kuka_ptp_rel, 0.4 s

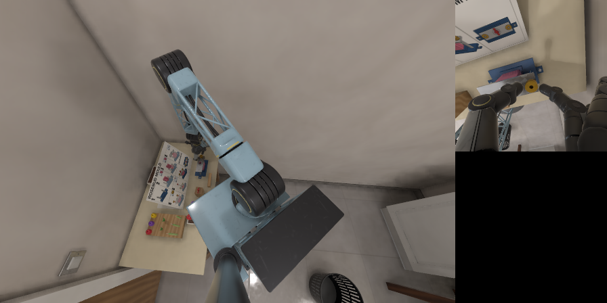R joints -3 66 -3 112 50 4 11, 594 2 118, 0 0 -100, 51 -86 0, 31, tips 0 -28 175, 30 125 157, 0 26 178, -30 122 159. Torso joints 846. Base. Camera -5 165 1181, 41 -29 -86, -58 -82 0

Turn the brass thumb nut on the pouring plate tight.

PTP_REL {A1 1.66, A2 -0.05, A3 1.69, A4 -0.10, A5 -19.69, A6 -0.62, A7 -19.68}
GRIP(31.1)
